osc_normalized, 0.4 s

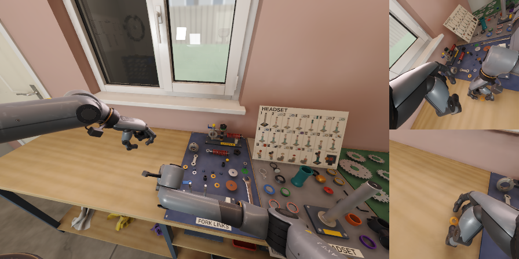R 471 235 3, -13 42 -90, 99 11 -10, 20, tips 17 21 108, 26 72 109, 6 44 75, -13 41 67. L 470 267 232, 0 -1 -100, -73 68 -1, 13, tips 17 -25 108, 26 -67 109, 6 -44 75, -13 -40 67. Base. Camera 137 14 569, 81 12 -58, 15 -99 0

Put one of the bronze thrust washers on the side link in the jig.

[0.020, -0.006, -0.052, 0.007, 0.001, -0.007, 0.58, 0.000, 0.000, 0.000, 0.000, 0.000, 0.000, 0.000, 0.000, 0.000, 0.000, 0.000, 0.000, 0.000, 0.000, 0.000, 0.000, 0.000, 0.000, 0.72, 0.000, 0.000, 0.000, 0.000, 0.000, 0.000, 0.000, 0.000, 0.000, 0.000, 0.000, 0.000, 0.000, 0.000, 0.000]
